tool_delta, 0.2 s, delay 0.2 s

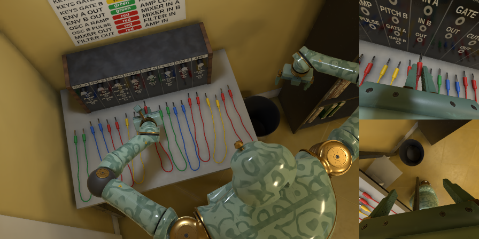R 403 1302 654, 1 100 0, 97 -1 -24, 110. L -220 1329 557, -18 65 74, 97 -2 26, 12. Base. Camera 2227, -5 93 36, 100 6 0

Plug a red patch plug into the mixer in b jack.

L539491490498500502488
